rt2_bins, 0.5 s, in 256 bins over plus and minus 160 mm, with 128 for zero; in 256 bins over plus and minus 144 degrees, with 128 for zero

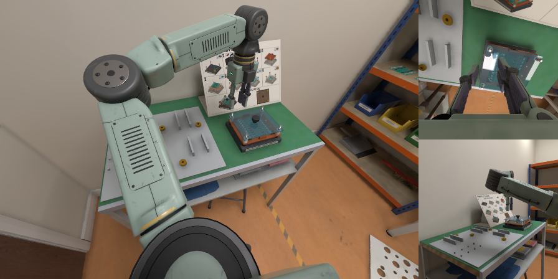R 706 -217 158, 0 0 -100, 31 -95 0, 38. Base. Camera 233 -15 504, 66 -13 -74, -19 -98 0

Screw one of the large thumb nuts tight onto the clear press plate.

0 162 214 76 128 128 142 174 128 128 128
